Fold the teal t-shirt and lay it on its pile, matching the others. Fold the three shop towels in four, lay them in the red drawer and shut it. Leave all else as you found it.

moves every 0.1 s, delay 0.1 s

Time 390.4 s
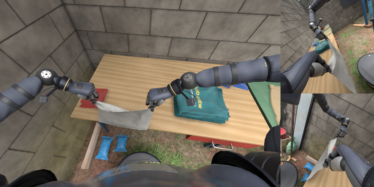C556 R513622311474594479403474502000t507551621i519536620m506546563r490543556l478542551e613543299 L441622321526596493403526497000t507451623i519460622m506454562r490457556l478458551e370578256 E495555

R505506529505501500500 L505506529503499500500
R504508527505501499500 L504507527503498501500
R503509525505501499500 L504509526502498501500
R504510525504500499500 L504511526502498501500e512504519
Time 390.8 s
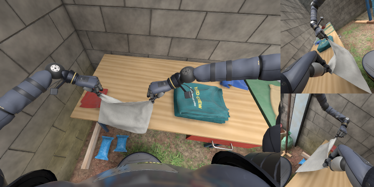C556 R515625324475596487403475502000t507551621i519536620m506546563r490543556l478542551e611546301 L443625334526597497403525496000t507451623i519460622m506454562r490457556l478458551e376582265 E495555

R504511525504500499500 L504511526502498501500
R504512526504501499500 L504511526502498501500
R504511526504501500500 L504511525503498501500
R504510526504500500500 L504510525504498501500t509485495i501509495
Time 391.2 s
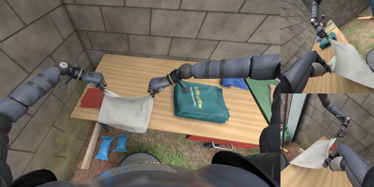C556 R516630335476597493403476501000t507551621i519536620m506546563r490543556l478542551e609550303 L445630346524597500403524494000t507451623i519460622m506454562r490457556l478458551e382584273 E495555

R504510525503500499500 L504509525504497501500t509487495i501507496
R503510526502501499500 L504510526505496502500
R503510526502501499500 L504510526506495502500
R504510526502500499500 L504510525506495502500t509487496i501506497
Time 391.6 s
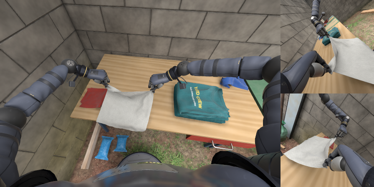C556 R518634347477597496403477501000t507551621i519536620m506546563r490543556l478542551e605554306 L447634358522597508403523491000t508450622i519461621m506454562r490457556l478458551e388587280 E495555

R504509526502500499500 L504509525506495502500
R504509526 L504509525507496502500
R504509527502501499500 L504508526507496502500e514500512
R503509527502501498500 L504508526506495502500e514499512
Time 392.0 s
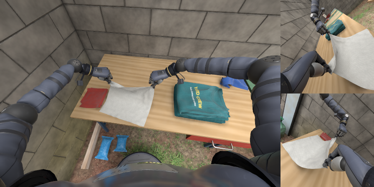C556 R520639359478597498402478500000t507551621i519536620m506546563r490543556l478542551e599559310 L448639369519597518403521486000t508450623i519461621m506454562r490457556l478458551e394589285 E495555

R503507526503501499500 L505507526506495501500t508486495i501507496
R504507525504501499500 L505508525507495501500t509487496i501506497
R504505524505501500500 L504506523507494502500
R503504520505501500500 L503504520506494502500t509486495i501507496
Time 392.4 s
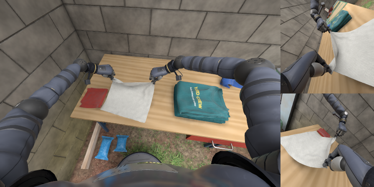C556 R521642371479598503402479500000t507551621i519536620m506546563r490543556l478542551e593563313 L450642381515595528404521481000t508450623i519461621m506454562r490457556l478458551e402589290 E495555

R503503515504501500500 L502503515504496501500t509487496i501506497
R502502511503501500500 L502502510503498500500
L501501505502499500500
hold
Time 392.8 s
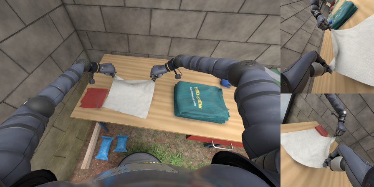C556 R522644377479597509402479501000t507551621i519536620m506546563r490543556l478542551e589566314 L451643387512593534405521477000t508450623i519461621m506453562r490457556l478458551e406590292 E495555

hold
hold
hold
hold
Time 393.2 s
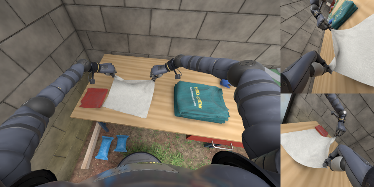C556 R522643377479597509402479501000t507551621i519536620m506546563r490543556l478542551e589567314 L451644387512593535405521477000t508450623i519461621m506453562r490457556l478458551e406590292 E495555

hold
R500500500 L500499500
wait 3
R498498495499500499500 L499499497499501500500
R496496489 L497498494498502499500
R495495483498500499500 L495497491498503498500
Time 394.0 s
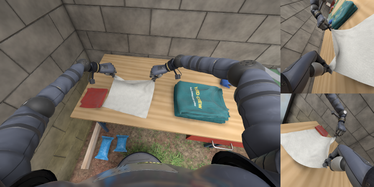C556 R522643376480598508402480501000t507551621i519536620m506546563r490543556l478542551e589566314 L451643387512593534405521477000t508450623i519461621m506453562r490457556l478458551e406590292 E495555

R493495478497500498500 L494497488497504498500
R492496477497501498500 L493497487496505498500
R492497477498501498500 L493498487496505497500
R493498478497500498500 L493499486496505497500
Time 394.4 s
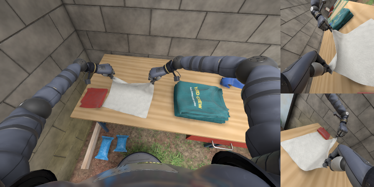C556 R519641368482598505402482502000t507551621i519536620m506546563r490543556l478542551e593561313 L449642382517594529404523482000t508450623i519461621m506453562r490457556l478458551e403590291 E495555

R493499478497500498500 L494500485496505498500
R493500479497500498500 L494500485496505498500
R493500479497500497500 L494501485496505498500
R493504479497500497500 L493503485496504498500
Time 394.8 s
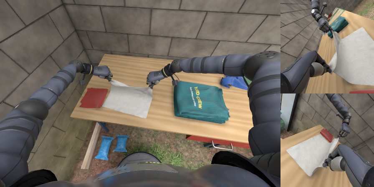C556 R516641358485599501401485503000t507551621i519536620m506546563r490543556l478542551e595557312 L446642376522595522404525488000t508450623i519461621m506453562r490457556l478458551e401590289 E495555

R493507480498499497500 L493506484496504498500e493500495
R493510481498498497500 L493510484496504498500
R492512481497498496500 L493513483497504498500
R493515481497499496500 L493515483497504498500
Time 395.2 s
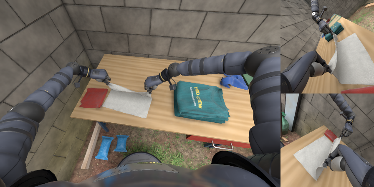C556 R513644349490599498401490502000t507551621i519536620m506546563r490543556l478542551e594554313 L443644368526595515404528493000t508450623i519461621m506453562r490457556l478458551e398590287 E495555

R493516481498499497500 L494515483497504498500
R493515481498498497500 L495514483496504498500
R494515482497499496500 L494514483496504498500
R494514482497499495500 L494514484497504497500
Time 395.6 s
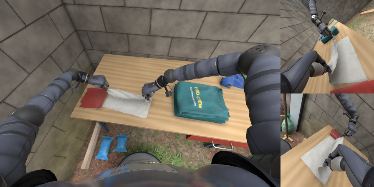C556 R511651340496600494400496500000t507551621i519536620m506546563r490543556l478542551e589554315 L441651360530595509405530497000t508450623i519461621m506453562r490457556l478458551e398593284 E495555

R494514482498499495500 L495514484498504497500
R494514482498499496500 L495514484498504498500
R494514483498499496500 L494514483497504498500
R495514484498498496500 L495513485497504498500
